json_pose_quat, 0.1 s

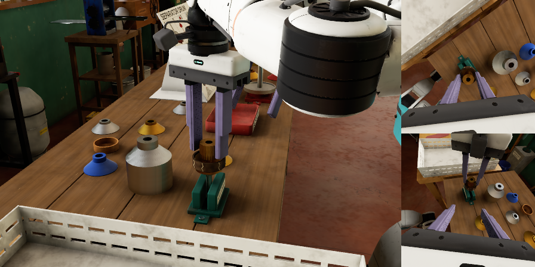R 410 -76 145, 32 56 -77, 87 -49 0, 80. L 484 53 115, 0 0 -100, 85 -53 0, 44. Base. Camera 422 683 416, 11 -91 -40, -99 -11 -1
{"right": {"position": [0.410, -0.076, 0.145], "rotation": [0.170, -0.812, -0.473, -0.295], "gripper": 0.080}, "left": {"position": [0.484, 0.053, 0.115], "rotation": [0.001, 0.875, 0.483, 0.000], "gripper": 0.044}, "base": [0.000, 0.000, 0.000]}

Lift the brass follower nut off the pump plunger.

{"left": {"rotation": [0.001, 0.964, 0.266, 0.000]}}
